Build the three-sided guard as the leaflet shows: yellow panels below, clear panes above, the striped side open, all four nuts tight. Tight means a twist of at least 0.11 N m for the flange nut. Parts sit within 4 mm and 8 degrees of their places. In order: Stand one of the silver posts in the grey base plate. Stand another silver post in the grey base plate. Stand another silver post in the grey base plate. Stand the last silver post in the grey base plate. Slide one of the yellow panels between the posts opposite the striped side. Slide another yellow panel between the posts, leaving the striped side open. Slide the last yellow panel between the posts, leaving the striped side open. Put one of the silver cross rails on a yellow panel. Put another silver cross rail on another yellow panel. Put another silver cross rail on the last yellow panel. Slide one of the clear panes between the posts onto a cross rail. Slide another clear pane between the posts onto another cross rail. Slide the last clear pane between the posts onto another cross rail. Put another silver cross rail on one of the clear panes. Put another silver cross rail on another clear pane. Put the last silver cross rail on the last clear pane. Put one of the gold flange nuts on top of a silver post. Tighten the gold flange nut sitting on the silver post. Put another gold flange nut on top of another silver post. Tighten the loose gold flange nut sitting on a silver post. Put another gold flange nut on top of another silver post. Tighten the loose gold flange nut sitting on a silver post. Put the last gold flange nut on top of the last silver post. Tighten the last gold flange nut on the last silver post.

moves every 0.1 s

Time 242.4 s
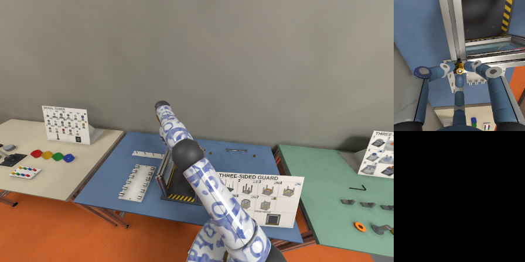C542 R459645386502600499437500423020t500482647i516509647m484509647e492577312

R500500500500443500500
R499500500500446501500t500503500i498499500m502498500
R500500500500464501500t500505500i496498500m505497500
R500501500500485500500t500505500i495498500
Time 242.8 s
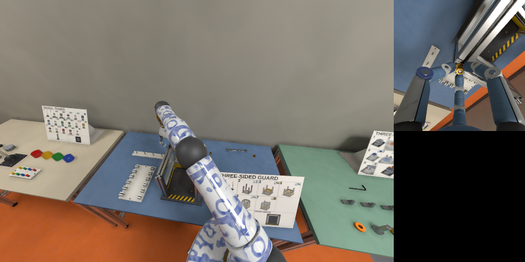C542 R459646386501600500495500400014t500485647i513508647m487508647e495576313

R500501500t500505500i495497500m505497500
R500501500500502500500t500503500i497498500
R500500500500511500500t500506497i492495495m509495495
R500501500500524500500t500514492i482490487m518489487
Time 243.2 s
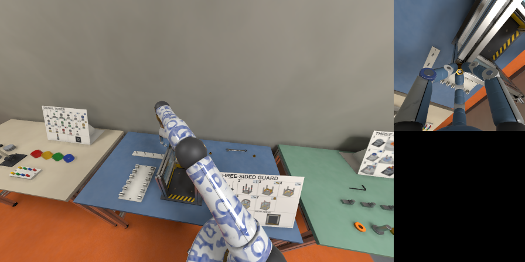C542 R459646386502600499485500401008t500489647i512506647m489507647e495576313

R501501500500539500500t500512492i483491488m517490488e494502497
R502500500500552500500t500512493i482491489
R502500500500558499500t500516490i478490485m521486484
R502500500500560499500t500521487i472486479m527483478
